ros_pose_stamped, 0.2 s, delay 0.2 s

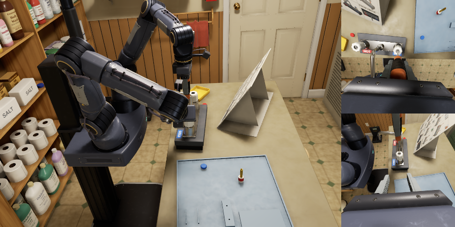R 390 -250 284, -1 71 -71, 100 1 0, 48. L 400 -60 294, 1 0 -100, -6 -100 0, 29. Base. Camera 488 -1055 867, -13 81 -57, 99 10 -10
right_pose: {position: {x: 0.3905, y: -0.2499, z: 0.2836}, orientation: {x: -0.652, y: -0.655, z: -0.268, w: 0.272}}
right_gripper: {position: 0.0484}
left_pose: {position: {x: 0.3997, y: -0.0595, z: 0.2940}, orientation: {x: 0.999, y: -0.032, z: 0.004, w: 0.002}}
left_gripper: {position: 0.0289}
base: {forward: 0.0000, left: 0.0000, turn_left: 0.000}

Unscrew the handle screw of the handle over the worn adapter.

right_pose: {position: {x: 0.3906, y: -0.2500, z: 0.2837}, orientation: {x: -0.652, y: -0.655, z: -0.268, w: 0.272}}
left_pose: {position: {x: 0.4008, y: -0.0576, z: 0.2904}, orientation: {x: 0.897, y: 0.442, z: 0.002, w: 0.001}}
left_gripper: {position: 0.0001}
base: {forward: -0.0001, left: 0.0000, turn_left: 0.000}
